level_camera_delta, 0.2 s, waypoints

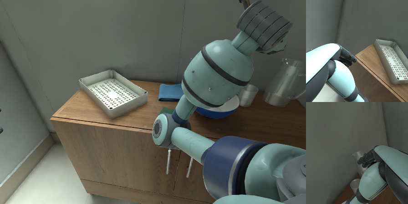R 284 147 477, -2 60 80, 98 -14 13, 96, tips 15 -12 123, 21 106 124, 4 106 125, -13 107 122. L -369 260 276, 62 65 44, 69 -17 -70, 96, tips 15 12 123, 21 -106 124, 4 -106 125, -13 -107 122. Camera 495, 0 59 80, 100 -1 0

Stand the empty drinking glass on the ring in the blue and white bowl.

R530531526497498502500 L500500500500500500500
